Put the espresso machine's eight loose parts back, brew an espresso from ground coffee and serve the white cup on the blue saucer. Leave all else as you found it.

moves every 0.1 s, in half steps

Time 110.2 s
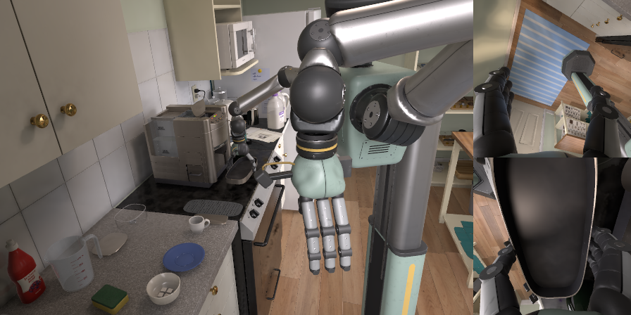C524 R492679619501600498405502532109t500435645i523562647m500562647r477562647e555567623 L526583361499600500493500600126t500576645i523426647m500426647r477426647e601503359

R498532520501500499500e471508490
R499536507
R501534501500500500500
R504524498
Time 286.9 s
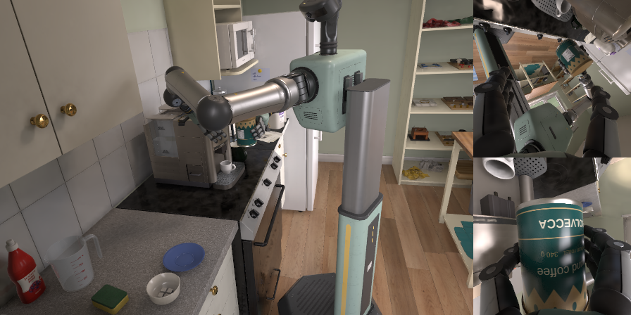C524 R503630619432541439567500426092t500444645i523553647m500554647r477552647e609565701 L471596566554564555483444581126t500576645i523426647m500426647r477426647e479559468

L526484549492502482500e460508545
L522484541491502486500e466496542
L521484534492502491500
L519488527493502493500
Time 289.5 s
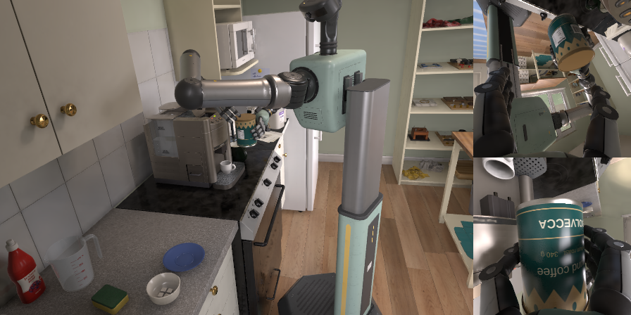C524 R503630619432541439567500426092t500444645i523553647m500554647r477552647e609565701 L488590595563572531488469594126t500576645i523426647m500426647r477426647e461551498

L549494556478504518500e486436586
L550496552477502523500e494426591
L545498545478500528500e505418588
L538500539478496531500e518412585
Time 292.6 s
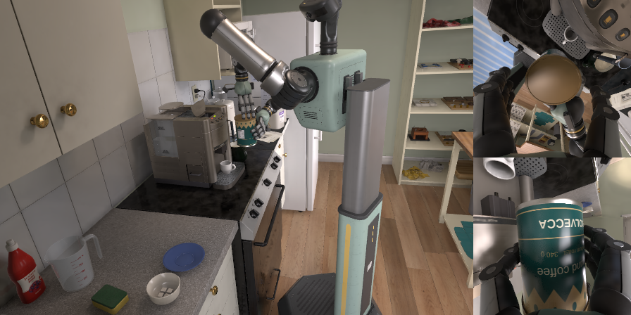C524 R503630619432541439567500426092t500444645i523553647m500554647r477552647e609565701 L502604620500600500476501597126t500575645i523427647m500427647r477427647e482504551

L506524502
L504524498e500510516
L501522499
L501512499500500500500
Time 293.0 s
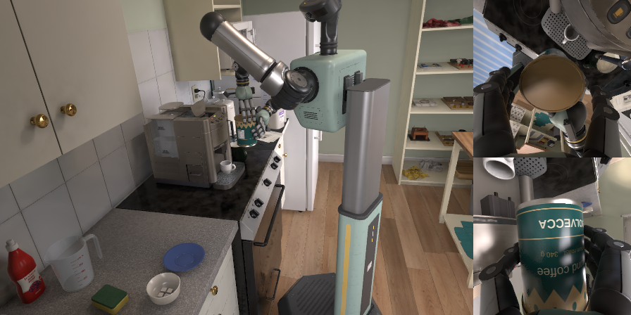C524 R503630619432541439567500426092t500444645i523553647m500554647r477552647e609565701 L502609620500600500476501597126t500575645i523427647m500427647r477427647e481506554

hold
hold
L501498496
hold
hold
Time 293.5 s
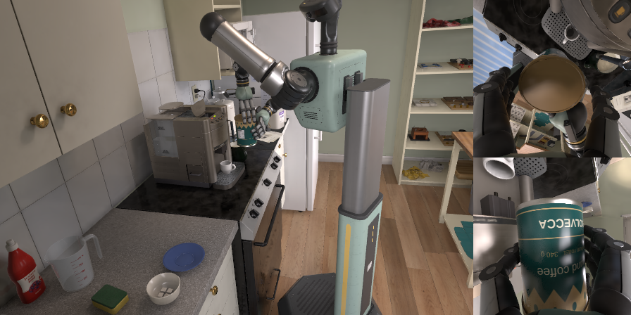C524 R503630619432541439567500426092t500444645i523553647m500554647r477552647e609565701 L502609620500600499476501597126t500575645i523427647m500427647r477427647e481506554

L500500497
hold
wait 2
L501496496
L500494494500502500500
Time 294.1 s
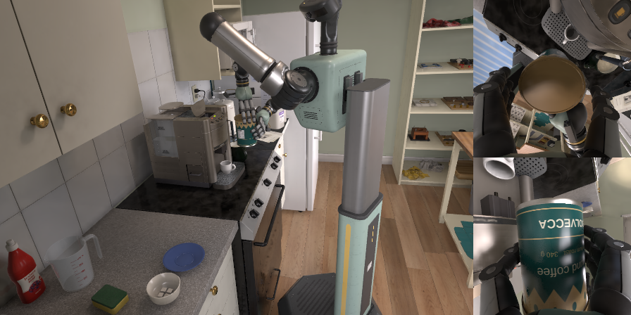C524 R503630619432541439567500426092t500444645i523553647m500554647r477552647e609565701 L502609620500600499476501597126t500575645i523427647m500427647r477427647e481506554

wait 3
Lt500498500i500502500m500502500r500502500
Lt500495500i500505500m500505500r500505500
Lt500492500i500508500m500508500r500508500
Lt500490500i500510500m500510500r500510500
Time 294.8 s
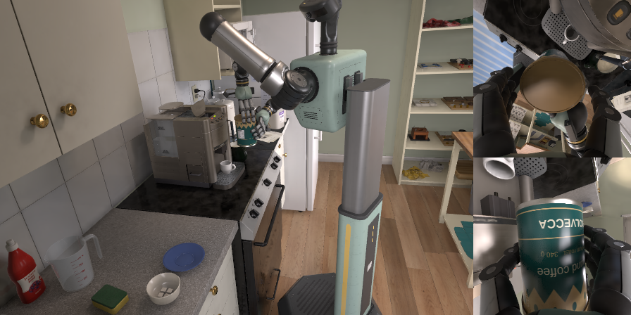C524 R503630619432541439567500426092t500444645i523553647m500554647r477552647e609565701 L502609620500600499476501597119t500570645i523433647m500433647r477433647e481506554

Lt500490500i500510500m500510500r500510500
Lt500492500i500510500m500510500r500510500
Li500510500m500510500r500510500
Lt500493503i500503501m500505501r500503501
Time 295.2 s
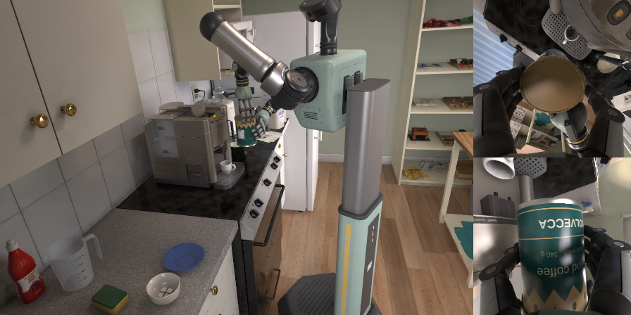C524 R503630619432541439567500426092t500444645i523553647m500554647r477552647e609565701 L502609620500600499476501597104t500563645i523445647m500441646r477444647e481506554

Lt500478504i500508502m500511502r500508502
L501498499t500465502i500513502m500517502r500513502
Lm500518502r500514501
Lt500464497i500518499m500524500r500520499
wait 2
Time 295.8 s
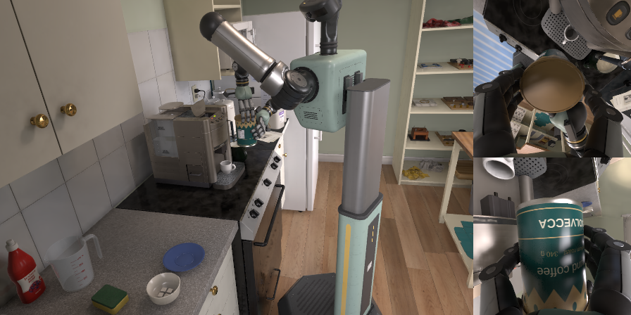C524 R503630619432541439567500426092t500444645i523553647m500554647r477552647e609565701 L502608620500600500476501597101t500561646i523448647m500442647r477446647e481506554

Li500516500r500519500
hold
L503490497
L503480497
L501474499
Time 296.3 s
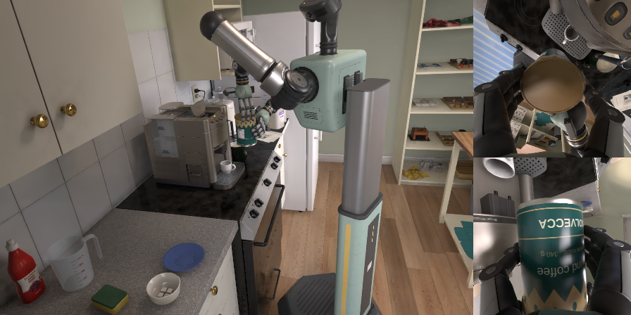C524 R503630619432541439567500426092t500444645i523553647m500554647r477552647e609565701 L502606620500600499476501597101t500561646i523448647m500442647r477446647e481506553

L501470499
L500466497
L500462497
L503472497
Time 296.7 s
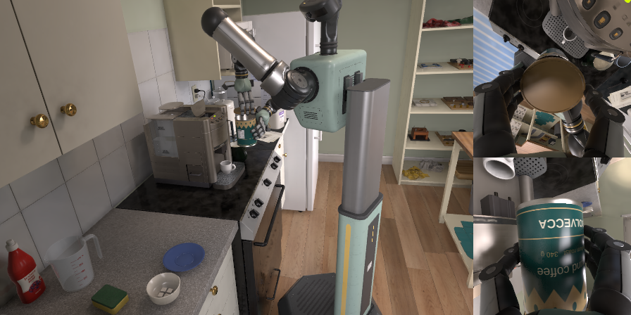C524 R503630619432541439567500426092t500444645i523553647m500554647r477552647e609565701 L501599620500600500477500597101t500561646i523448647m500442647r477446647e483503551

hold
hold
hold
hold
L485494492504472498500
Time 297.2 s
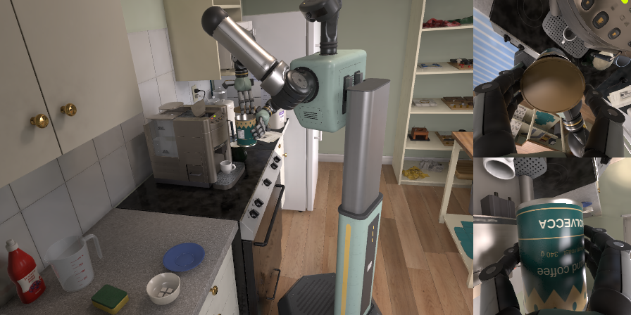C524 R503630619432541439567500426092t500444645i523553647m500554647r477552647e609565701 L501599620500600500474500597101t500561646i523448647m500442647r477446647e483502551

L472490486505446497500e480510472
L468490482505436497500e480512469
L466492484505436497500e480514472
L468492485505436497500
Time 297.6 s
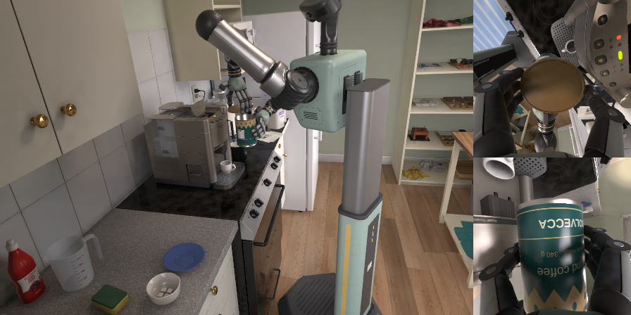C524 R503630619432541439567500426092t500444645i523553647m500554647r477552647e609565701 L494597617503600504432498574101t500561646i523448647m500442647r477446647e479505543

L469490486505436497500
L471490488504436496500
L469490486502438494500
L468490485504436493500
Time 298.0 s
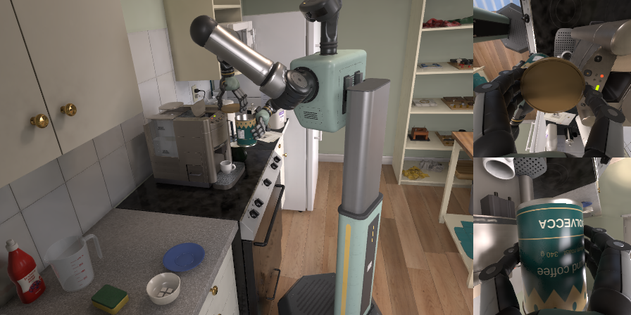C524 R503630619432541439567500426092t500444645i523553647m500554647r477552647e609565701 L488595615504600508408500539101t500561646i523448647m500442647r477446647e474508536

L468490485505436494500e485514468
L471490485504436493500e488512471
L471490485502438491500e488514474
L469490486504438490500e488518474
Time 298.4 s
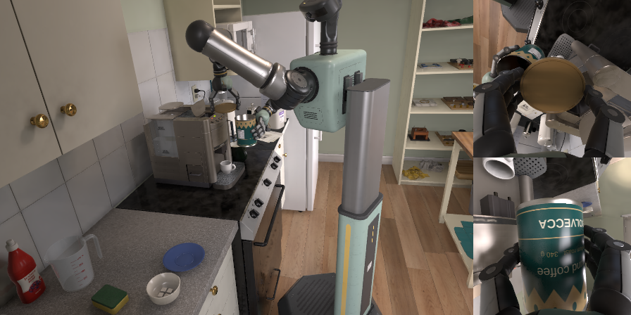C524 R503630619432541439567500426092t500444645i523553647m500554647r477552647e609565701 L479593612505599514401507486101t500561646i523448647m500442647r477446647e471512529

L469490486504438490500e488518474
L471492488502438489500e489518477
L471492488502436489500e489518479
L469490486502436489500e490518478
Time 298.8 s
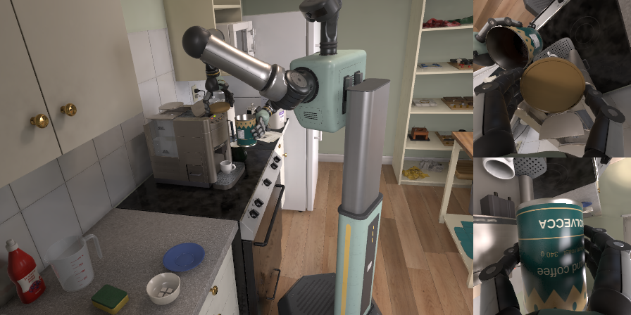C524 R503630619432541439567500426092t500444645i523553647m500554647r477552647e609565701 L472591610507598518420517442101t500561646i523448647m500442647r477446647e469516523

L469488486502438489500e490516478
L471490485502438486500e492516479
R500494497 L469490486502438486500e499506480
R486468485496500496500 L469492486500438484500e503500481
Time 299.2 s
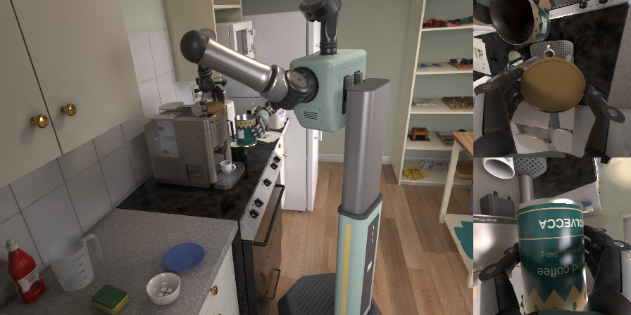C524 R502629619433541439567499426092t500444645i523553647m500554647r477552647e609565701 L465589607508597523457524413101t500561646i523448647m500442647r477446647e468518517

R473438473491500492500 L471490488500438484500e500504482
R466424470490500491500 L469490486502438483500e496512483
R464424468490500491500 L468490485502438483500
R465426467490500491500 L471490485500438482500
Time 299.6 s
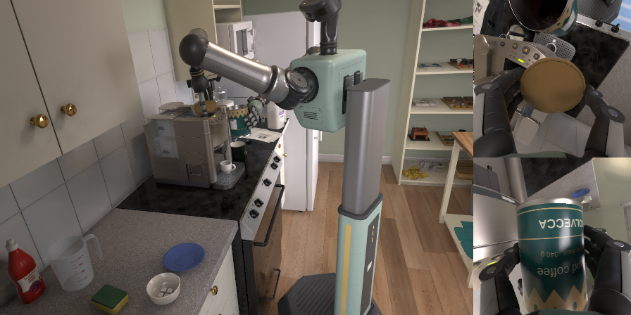C524 R495613612435541435567489426092t500444645i523553647m500554647r477552647e602558700 L458587605510596528505527404101t500561646i523448647m500442647r477446647e467520512

R467426468488500489500e459460486 L472490486500438482500
R466424472488500489500 L471490488499440480500
R467428477487500488500 L471490488500440479500e501502493
R469444486482500484500 L471490488500440479500e504498490
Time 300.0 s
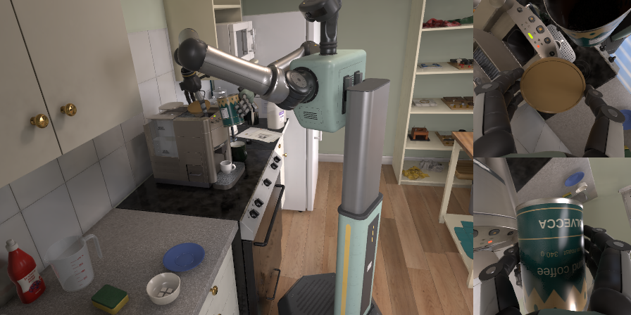C524 R487598606439540431565475428092t500444645i523553647m500554647r477552647e594550697 L450586602512594532552522417101t500561646i523448647m500442647r477446647e467523509

R477464496478500480500 L471488488499440480500e501502493
R482482505473500479500 L472490489499440477500e497508495
R487494512472500478500 L474490490499440477500e496510496
R487498518473500476500 L472490489499440477500e496510499
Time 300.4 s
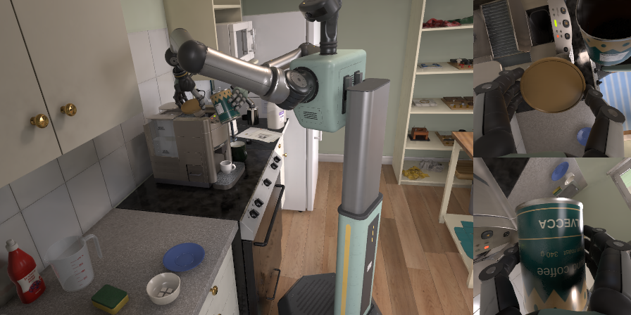C524 R482595608446536424558450435092t500444645i523553647m500554647r477552647e591552696 L443584600513592537586509449101t500561646i523448647m500442647r477446647e467525506

R488500519473500476500 L472490489499446477500
R488500516473500476500 L485494492499468486500
R490498515472500478500 L500496497500488494500
R490496518472500478500 L506498500500498500500
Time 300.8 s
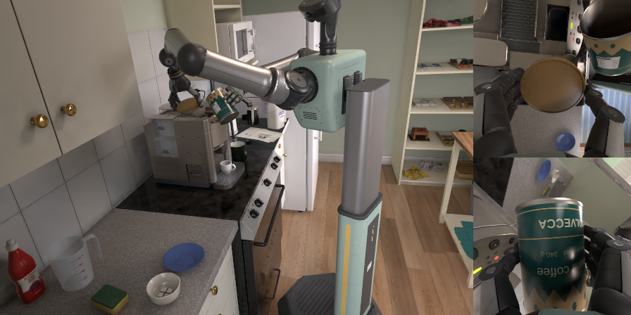C524 R479595611452529417547429448092t500444645i523553647m500554647r477552647e589558695 L440583598514591539595499468101t500561646i523448647m500442647r477446647e466526505

R490496518473500476500
R490496518473500476500
R490496515473500476500
R490494515473500476500e485528492
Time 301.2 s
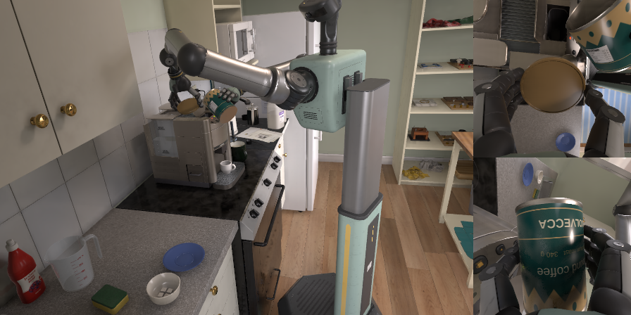C524 R476595615457520412532412464092t500444645i523553647m500554647r477552647e586565694 L440583598513591539595500468101t500561646i523448647m500442647r477446647e466526505

R490492515473500476500e484530491
R491492516473500476500e487532491
R491490516473502476500
R492492515473502476500
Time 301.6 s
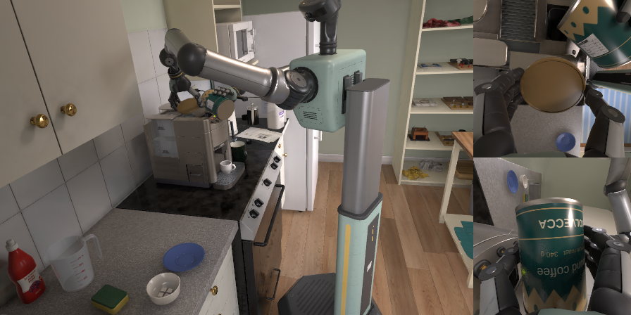C524 R473593618459510409514402483092t500444645i523553647m500554647r477552647e584572693 L440583598513591539595500468101t500561646i523448647m500442647r477446647e466526505

R492492512473500479500 L504496501
R498494506484500488500
R501496501t500539495i500478499m500478499r500477499
R504496501500500500500
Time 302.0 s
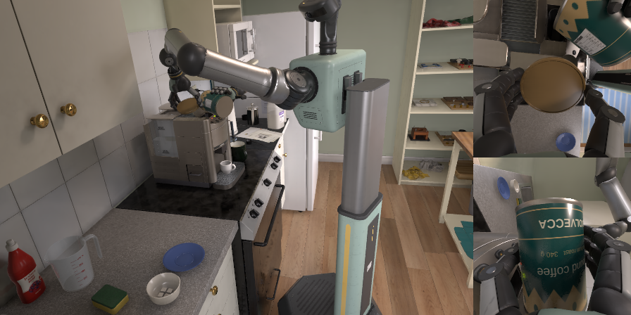C524 R471592619460504409506400493092t500444645i523553647m500554647r477552647e583576692 L440583599513591539595500468101t500561646i523448647m500442647r477446647e466526505

R506498500
hold
hold
L506498502
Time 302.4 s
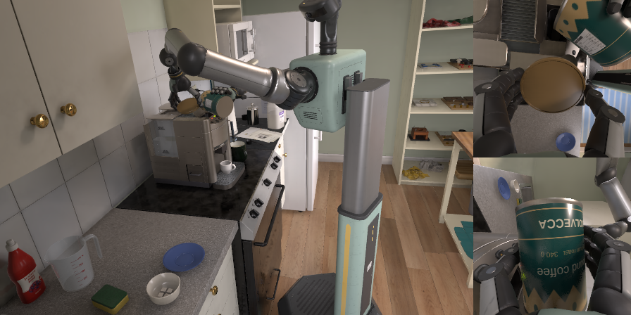C524 R472592619460504409506400493092t500444645i523553647m500554646r477552647e583576692 L440583599513591539595500468101t500561646i523448647m500442647r477446647e466526505

L507498504
hold
hold
hold
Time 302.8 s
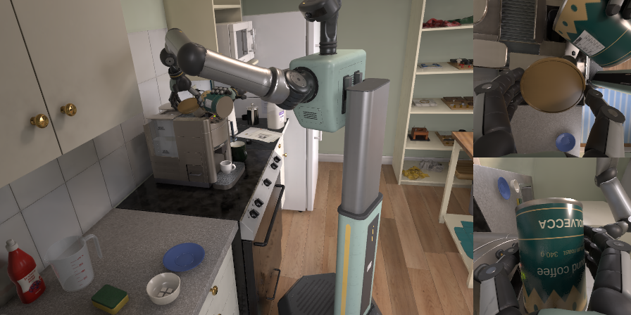C524 R472592619460504409506400493092t500444645i523553647m500554646r477552647e583576692 L440583599513591539595500468101t500561646i523448647m500442647r477446647e466526505

hold
hold
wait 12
Lt500463498i500515499m500524500r500518500
hold
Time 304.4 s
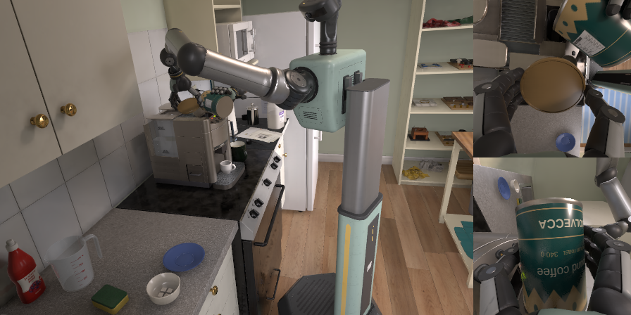C524 R472592619460504409506400493092t500444645i523553647m500554646r477552647e583576692 L440583599513591539595500468101t500561645i523448647m500442647r477446647e466526505

hold
hold
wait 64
R500494506490500491500
R498492511481500483500
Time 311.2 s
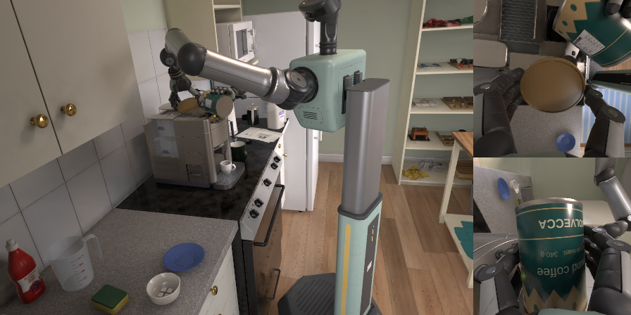C524 R471592620460503408503400495092t500444645i523553647m500554646r477552647e583577691 L440583599513591539595500468101t500561645i523448647m500442647r477446647e466526505

R497492513478502480500
R495490512476502482500
R495488512476500482500
R495488512479500481500
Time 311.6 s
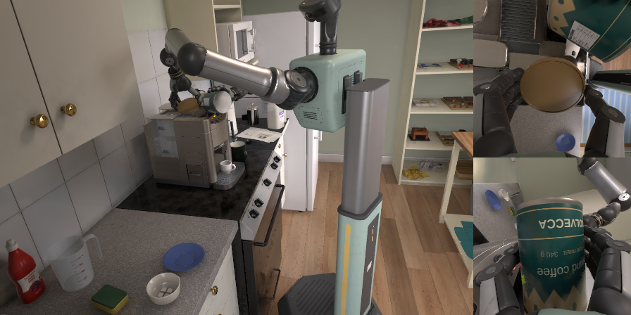C524 R470590622459494409490401511092t500444645i523553647m500554646r477552647e583584690 L440583599513591539595500468101t500561645i523448647m500442647r477446647e466526505

R499490507487500488500
hold
hold
R504498498501500501500
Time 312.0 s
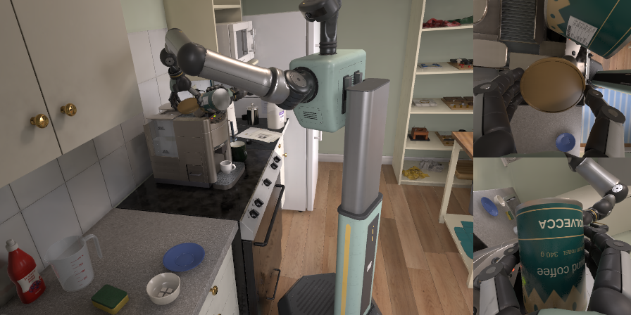C524 R469589624459490410483403518092t500444645i523553647m500554646r477552647e583586689 L440583599513591539595500468101t500561645i523448647m500442647r477446647e466526505

R507502495509500508500
R514504491518500516500
R515504489522500520500
R515504489521500519500
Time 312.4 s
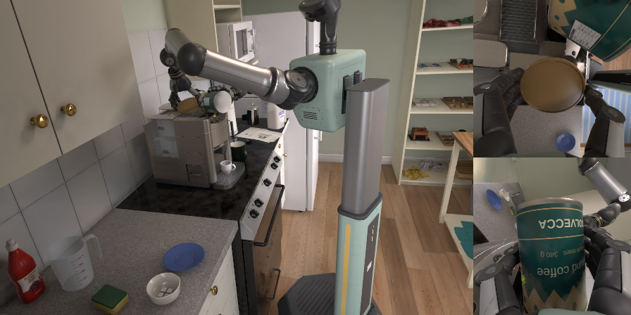C524 R470590622459496409493401508092t500444645i523553647m500554646r477552647e583582690 L440583599513591539595500468101t500561645i523448647m500442647r477446647e466526505

R511502491512500511500
R505500497504500504500
hold
hold
